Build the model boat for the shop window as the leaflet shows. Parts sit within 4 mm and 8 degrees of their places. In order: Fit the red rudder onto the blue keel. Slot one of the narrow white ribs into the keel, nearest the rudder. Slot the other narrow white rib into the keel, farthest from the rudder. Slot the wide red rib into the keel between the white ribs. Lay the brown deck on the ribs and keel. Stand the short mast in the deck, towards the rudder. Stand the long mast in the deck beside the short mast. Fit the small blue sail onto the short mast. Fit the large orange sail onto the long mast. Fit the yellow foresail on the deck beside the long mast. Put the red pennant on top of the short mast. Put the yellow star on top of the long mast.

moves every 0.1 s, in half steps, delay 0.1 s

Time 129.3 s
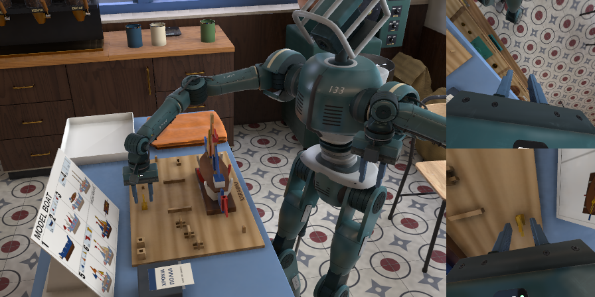C530 R429732553501600501402501480038e470654611 L591669490500600500583500444032e660638473

R500526500
R500514500500500502500
hold
hold
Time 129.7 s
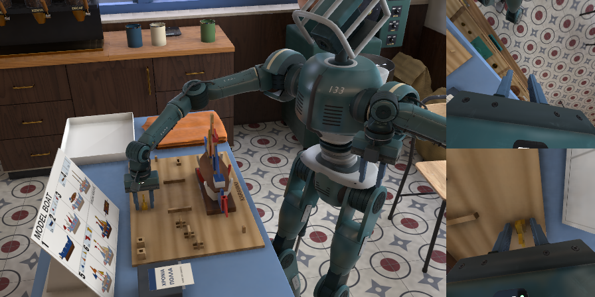C530 R429738553500600500402500480038e471657610 L591669490500600500583500444032e660638473

hold
hold
R500500500500500500462
hold
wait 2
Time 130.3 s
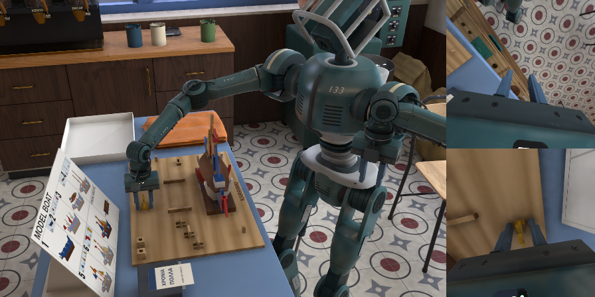C530 R429738553500600500402500480030e471657610 L591669490500600500583500444032e660638473

hold
hold
R500494500
R500484500
